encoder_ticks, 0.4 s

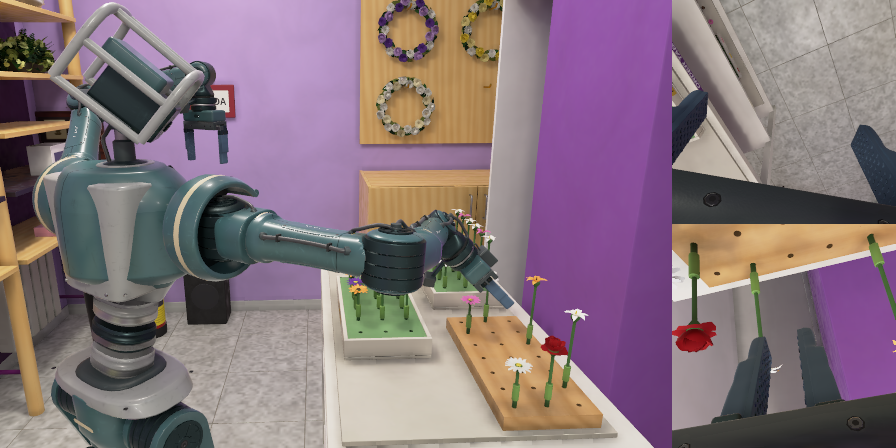R joints 94 90 -101 105 44 -71 79, 448 -602 223, 40 -58 -71, 81 58 -1, 22. L joints 140 39 -104 100 131 -102 60, 373 164 465, 0 0 -100, 0 100 0, 110. Torso joints 492. Base. Camera -521 -837 639, 80 54 -26, 55 -83 0
3118,3070,902,3238,2550,1236,2948,22,3645,2492,859,3184,3539,891,2732,110,492,0,0,2048

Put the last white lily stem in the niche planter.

3089,3061,917,3056,2599,1365,2822,22,3644,2492,859,3184,3538,891,2732,110,492,0,0,2048
